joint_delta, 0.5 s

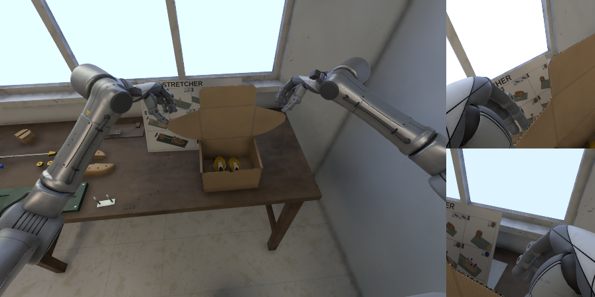R joints 37 54 -31 97 64 -55 46, 730 -290 273, 0 50 -87, 100 0 0, 34, tips 15 26 134, 25 76 135, 6 76 135, -11 76 131. L joints 38 27 -22 107 46 -78 32, 689 97 301, -5 -38 -92, -93 35 -10, 34, tips 14 -26 134, 25 -76 135, 6 -76 135, -11 -76 132. Torso joints 859. Base. Head -7 49. Camera 134 -10 755, 65 -8 -75, -12 -99 0

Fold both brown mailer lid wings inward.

R500500500500500500500501t500500500i500500500m500500500r500500500 L504462528442407492654499t500500500i500500500m500500500r500500500 B500500500
